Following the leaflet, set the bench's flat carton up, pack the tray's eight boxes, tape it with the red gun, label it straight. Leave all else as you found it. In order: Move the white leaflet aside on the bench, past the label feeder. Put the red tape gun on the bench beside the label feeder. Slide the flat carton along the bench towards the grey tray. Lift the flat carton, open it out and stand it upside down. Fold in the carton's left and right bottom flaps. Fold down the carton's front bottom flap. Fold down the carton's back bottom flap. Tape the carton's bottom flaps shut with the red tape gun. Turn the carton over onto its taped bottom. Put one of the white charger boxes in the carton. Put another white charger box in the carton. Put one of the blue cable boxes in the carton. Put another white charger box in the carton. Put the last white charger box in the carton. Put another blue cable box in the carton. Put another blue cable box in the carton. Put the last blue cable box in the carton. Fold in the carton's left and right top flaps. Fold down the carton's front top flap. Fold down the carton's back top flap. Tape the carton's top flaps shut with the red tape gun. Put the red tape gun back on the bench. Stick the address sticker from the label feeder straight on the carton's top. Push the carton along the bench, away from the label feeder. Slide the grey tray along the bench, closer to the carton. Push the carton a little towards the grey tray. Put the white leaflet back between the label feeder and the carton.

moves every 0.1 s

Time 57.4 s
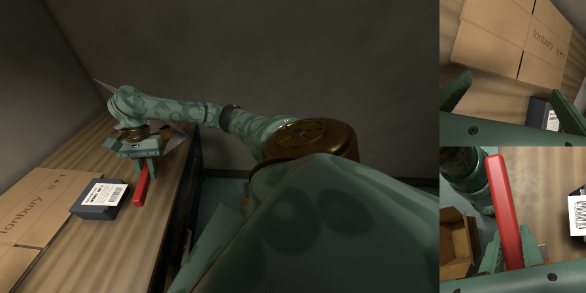C545 R443599308505591458401500488022e508571349 L368596240462577551505446584099e403569142 E440545

R500546497 L468519518500500500460
R500550498501500500500 L461522522500500500460
R501550498e507533481 L458524523500500501460
R501544499 L458525523501499501469
R501534500502500501500 L458525523
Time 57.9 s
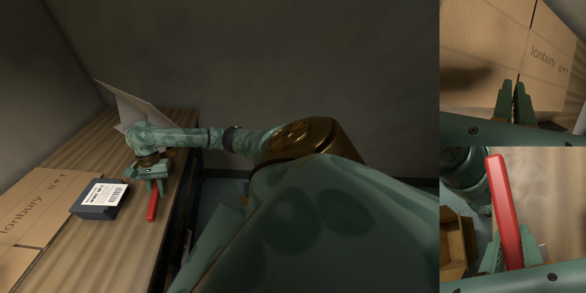C545 R443622307506590457401500488022e512586340 L351607250462577551505446584005e401575158 E440545

R501524500 L458524522
R500514500 L466519518500500501500
R501508500 L476514513
L487507507
hold
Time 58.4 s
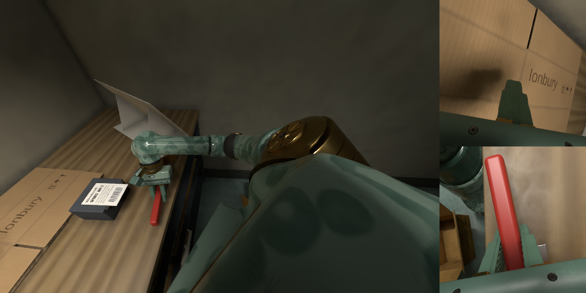C545 R443631307505591459401499488021e512590338 L333618260462577552505446584000e399576175 E440545

hold
hold
E502500
E516500
E543500
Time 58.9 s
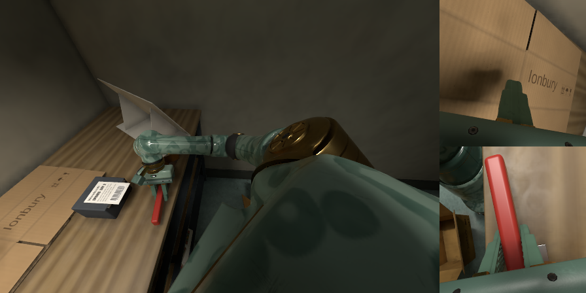C545 R445631309503591459400499491022e516590337 L334617265463577553507446584000e397576178 E442545

L500499500 E577500
E610500
E634500
E646500
E644500
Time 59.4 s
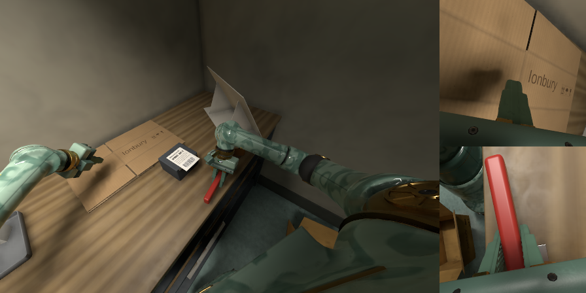C545 R494631324482591463410499543022e570590313 L376617344496577564549446568000e386576237 E473545

E629500
R501505499 E602500
E567500
hold
hold
